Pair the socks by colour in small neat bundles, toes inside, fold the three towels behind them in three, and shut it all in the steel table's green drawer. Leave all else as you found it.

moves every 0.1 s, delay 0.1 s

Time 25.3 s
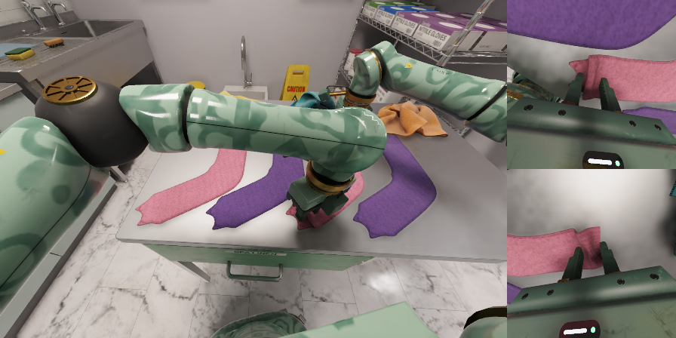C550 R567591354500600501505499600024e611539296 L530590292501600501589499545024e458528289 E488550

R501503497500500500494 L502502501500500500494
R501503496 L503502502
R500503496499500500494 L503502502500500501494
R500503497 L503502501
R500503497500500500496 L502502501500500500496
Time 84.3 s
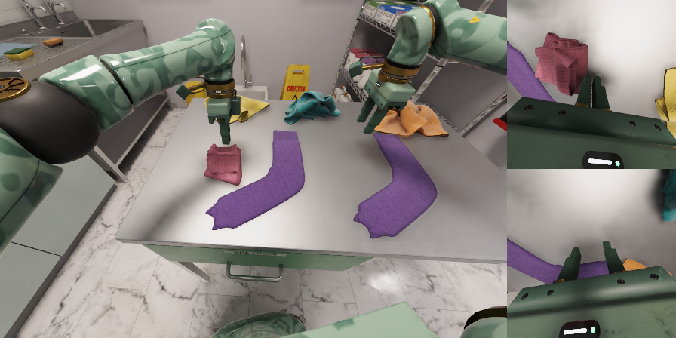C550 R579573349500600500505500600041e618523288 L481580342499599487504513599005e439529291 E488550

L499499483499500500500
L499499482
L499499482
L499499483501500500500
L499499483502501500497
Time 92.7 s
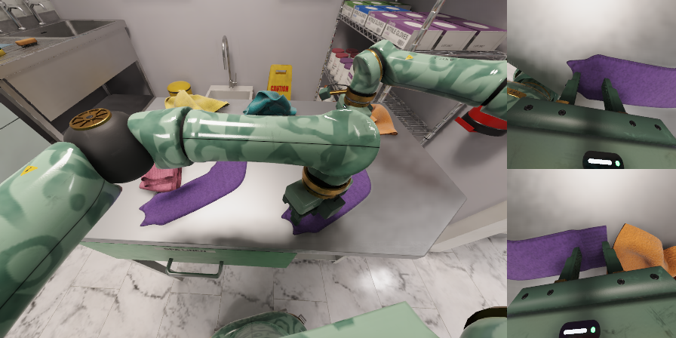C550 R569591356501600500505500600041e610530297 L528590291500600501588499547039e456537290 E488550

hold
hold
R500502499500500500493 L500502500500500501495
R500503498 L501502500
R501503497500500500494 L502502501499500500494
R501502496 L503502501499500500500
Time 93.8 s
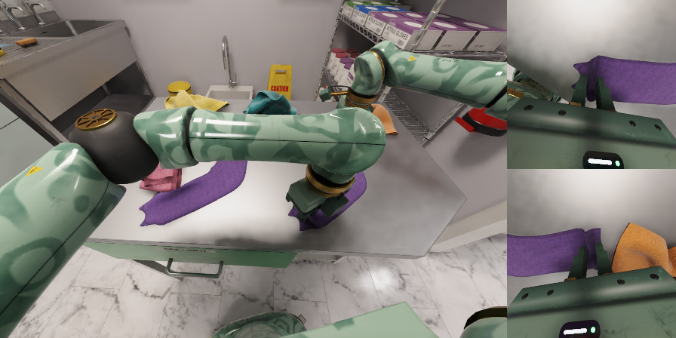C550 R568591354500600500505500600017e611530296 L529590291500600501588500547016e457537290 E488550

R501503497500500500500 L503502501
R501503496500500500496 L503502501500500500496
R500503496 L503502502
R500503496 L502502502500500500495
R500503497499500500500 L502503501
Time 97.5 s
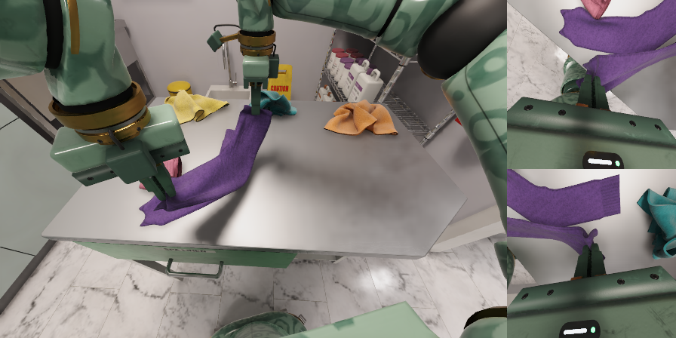C550 R502560346500600500504500600004e565513312 L465558286500600499589501546003e396518273 E488550

hold
R500500499
hold
R500501500 L499501500
R498504501 L497506501
R495509502 L495511502
R491514503 L492516504
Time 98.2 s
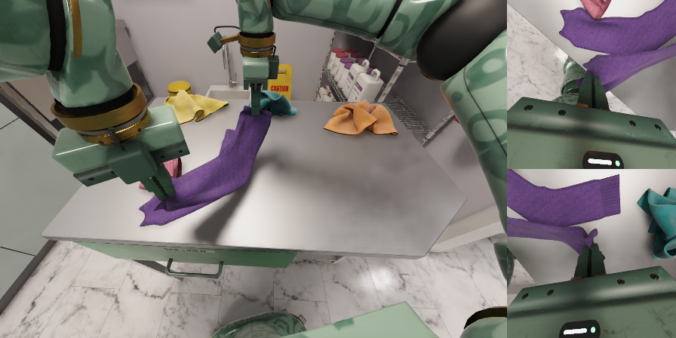C550 R501561346500600500504500600004e564514312 L464559287500600500589501546003e395519273 E488550

R490517505 L490519506501500499500e491523498
R489520506 L489521506
R489520507 L488520506
R489520507 L488520507
R488520507 L488520507
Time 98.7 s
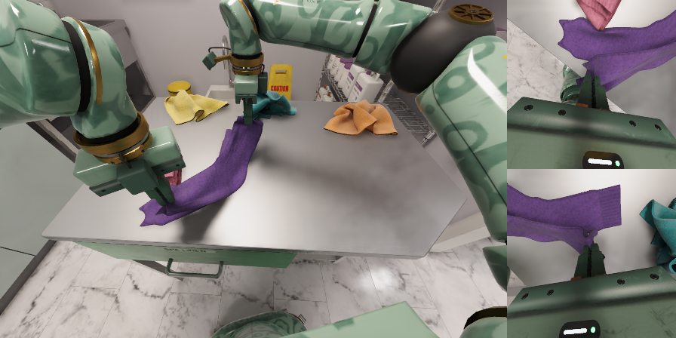C550 R496570349501600499504501600004e559519313 L459569290501600500589500546003e390529272 E488550

R488520507 L489520507
R488520507 L489520507
R489520508 L489520507
R489520507 L488519506
R489518507 L489518506
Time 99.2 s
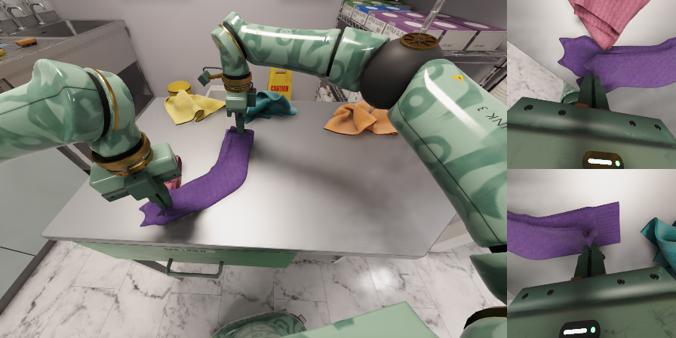C550 R490581353501600499504501600004e551526314 L453580294500600500589500546003e386539269 E488550

R491516506 L491516506
R493512505 L493513505
R495509503 L495509503
R497504501 L497504501
hold
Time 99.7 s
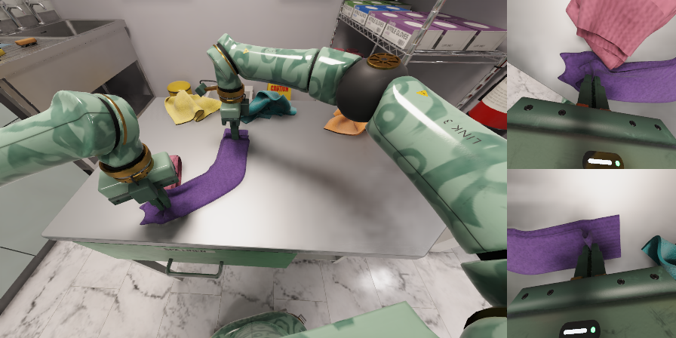C550 R486589356500600499504501600004e544531314 L449588297500600500589500546003e384546266 E488550

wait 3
L500500499
hold
hold
L500500500
R500501500
hold
R500500499 L501500499
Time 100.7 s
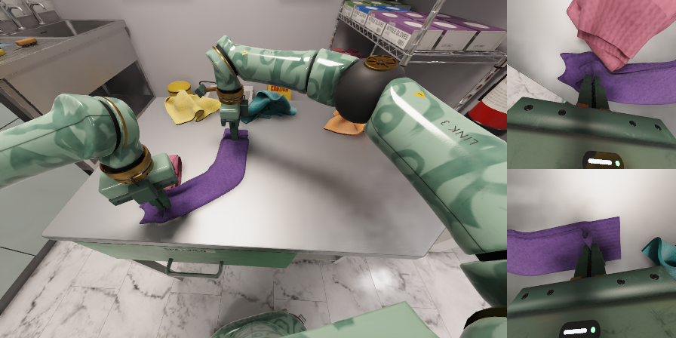C550 R485589356500600500504500600004e544531314 L448589297500600500589500546003e384546266 E488550

hold
hold
R500500500501500500510 L500500500500500500510
R500500501500500500508 L499500499500500500508
R501500501500500500503 L498500499500500500508
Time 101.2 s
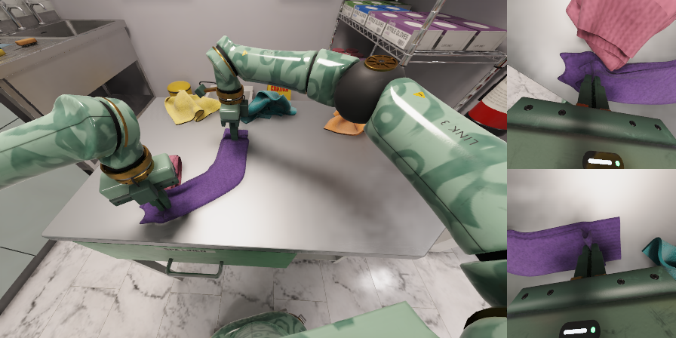C550 R485589356500600500504500600013e544531314 L448589297500600500589500546009e384547266 E488550

R500499502 L498499498
R500500502500500500505 L498500498500500500505
R500500502 L498500498
R501501502500500500505 L497500498500500500505
R501500503 L497500498
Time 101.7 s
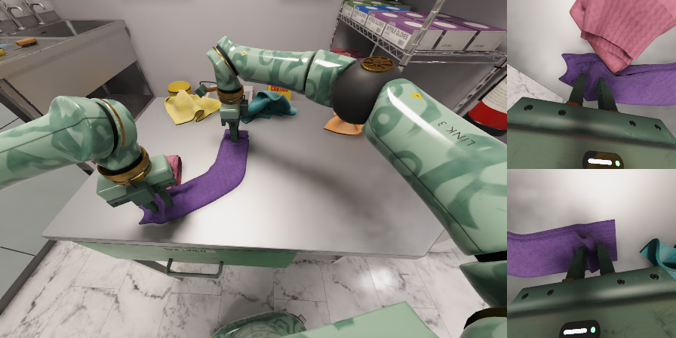C550 R485590357500600500504500600022e543531314 L447589296500600500589500546021e383547265 E488550

R501501503500500500505 L498501498500500500505
R500501502 L498500498
R500501502500501500505 L498500498500500501505
R500500502 L497500498
R500500502501500500506 L497500498500500500506
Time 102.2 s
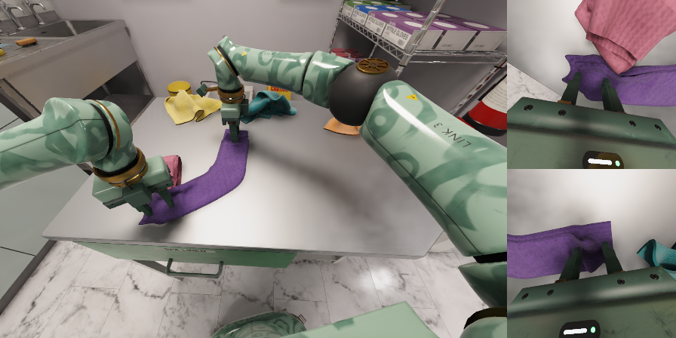C550 R486590359500600499505501600037e541532313 L446589296500600500589500546036e382547264 E488550

R500500503 L497500498
R500500503 L498501498
hold
R501501501
hold
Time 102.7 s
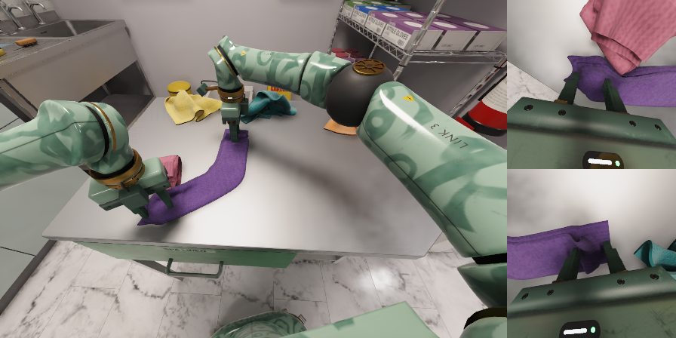C550 R485590360500600500505500600043e540532313 L445590295500600500589500546042e381547262 E488550

L499500500
R500500500
R500500500500500500500
hold
R500500500500500500503
R500493500 L500498499
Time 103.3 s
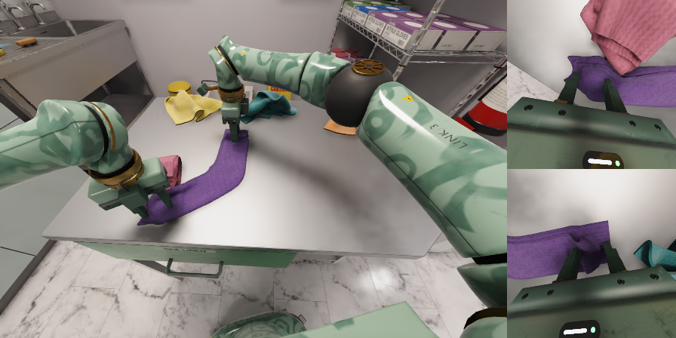C550 R485590360500600500505500600044e540532313 L445590295500600500589500546042e381547262 E488550

R500483500 L500495499500500500508
R502477499 L500494500
R503477498 L501494500500500501514
R508481498 L502497500
R515485497500500501503 L503499501500500500514
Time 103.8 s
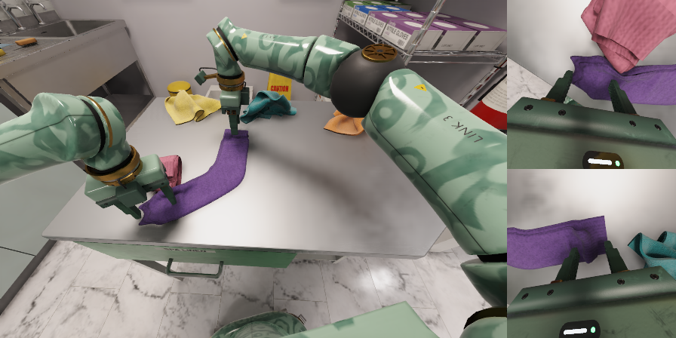C550 R486582360500600500505500600046e541528313 L445587295500600500589500546065e381545263 E488550

R523488496 L504499502
R530490495 L505499503500500500514
R536492493 L506499503
R542494492 L507500504500500500511
R546495491 L508500505
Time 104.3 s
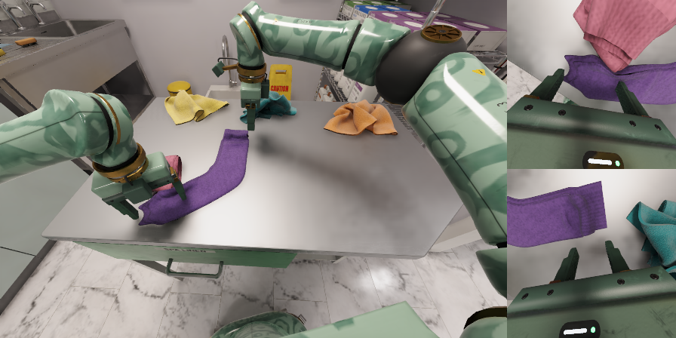C550 R501577358499600500504500600049e557523314 L447587296500600500589500546103e383545265 E488550

R548496491 L508500505500500500506
R544498491 L506499504
R536499493 L505499503
R523499495 L503499502
R510499498
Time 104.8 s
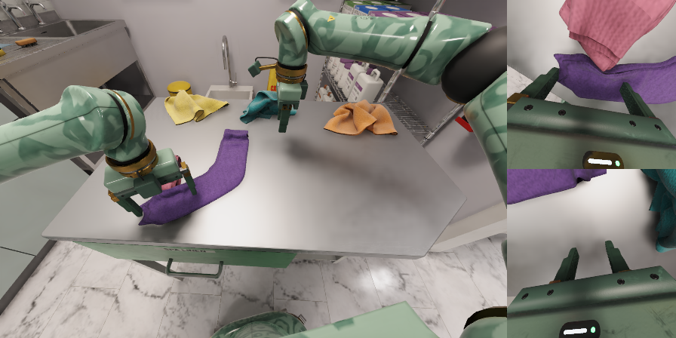C550 R522575354499600500505500600049e580521311 L450587299500600500589500546110e386545268 E488550

hold
L500500499
hold
hold
L500501499
L500502499
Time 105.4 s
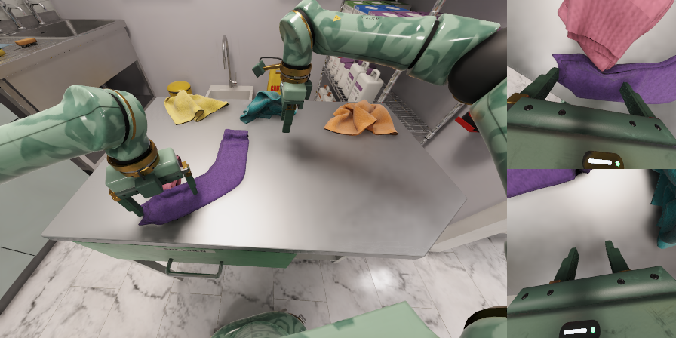C550 R523575353499600500505500600049e582521311 L450587299500600500589500546110e386545268 E488550

L500503500
L500502500
L501502499
L501502499
L500503499
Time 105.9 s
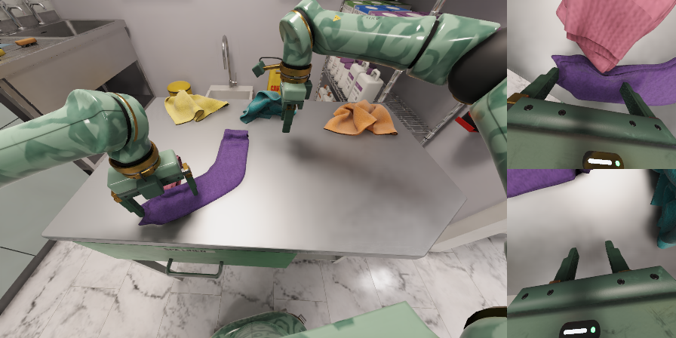C550 R523575353499600500505500600049e582521311 L450589299500600500589500546110e386546268 E488550

hold
L500502499
hold
L500502500
hold
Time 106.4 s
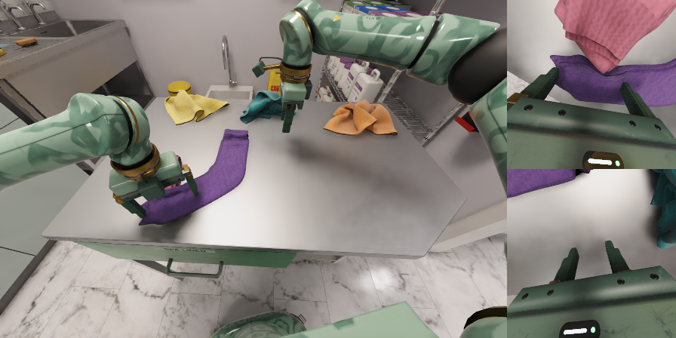C550 R523575354499600500505500600049e582521311 L451590299500600500589500546110e386547268 E488550

hold
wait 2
L500502499500500501493
L501502500
L502501501499500501490
L503502501499500501490
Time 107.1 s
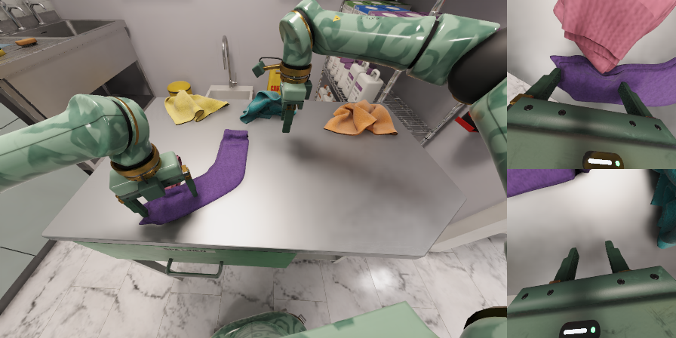C550 R523575354499600500505500600049e582521311 L451590299501600501589499546102e386547268 E488550

L504502501500500501493
L504502501
L504502502499500501493
L503502502
L503502502499500501492
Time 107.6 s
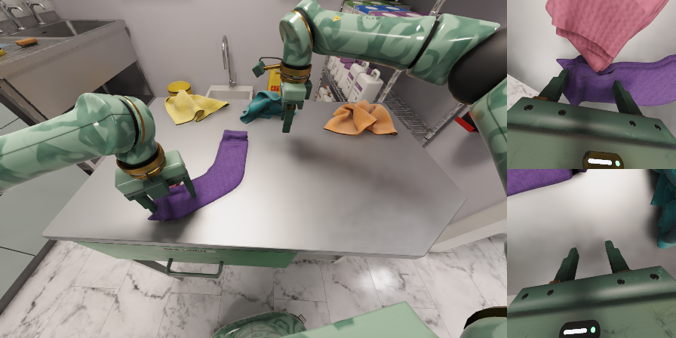C550 R523575354499600500505500600049e582521311 L453590300501600501589499546078e388547270 E488550

L504502501
L504502501500500501492
L504502501
L503502501499500501493
L503502502
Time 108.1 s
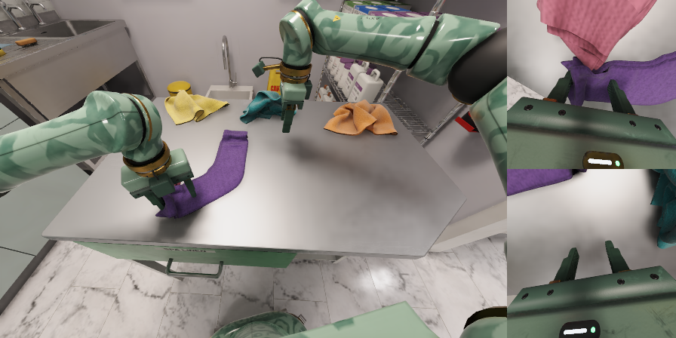C550 R523575354499600500505500600049e582521311 L455590301501600501589499546062e390547271 E488550

L504502502500500501492
L504502502
L504502501500500501492
L504502501
L504502501499500500493
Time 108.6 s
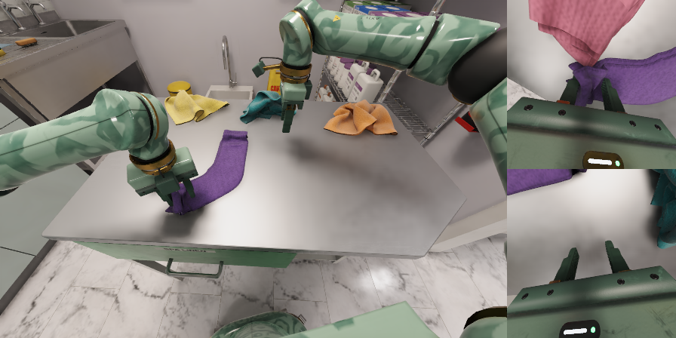C550 R523575354499600500505500600049e582521311 L457590302500600501589500546038e392546273 E488550

L504502502
L503502502500500500492
L504502502
L504502501500499501492
L504502502
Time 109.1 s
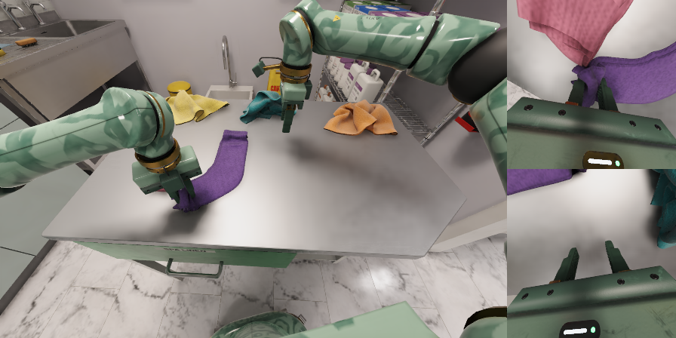C550 R523575354499600500505500600049e582521311 L459590303500600501589499546023e393546274 E488550

L503502502499500500493
L504502502
L504502501500500500495
L504502501500500501495
L503502501
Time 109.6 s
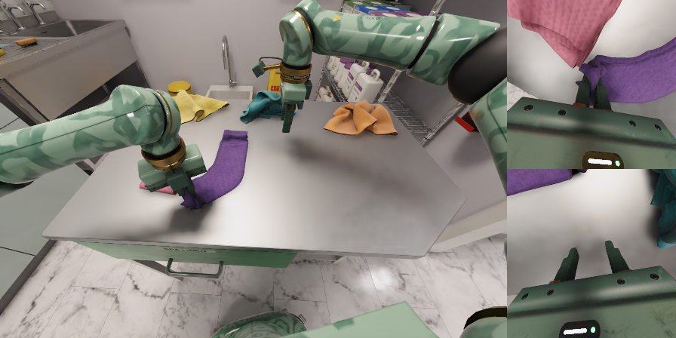C550 R523575354499600500505500600049e582521311 L461590304500600500589500546008e395546276 E488550

L502502501500500500500
hold
hold
hold
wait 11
L501494501500498500500
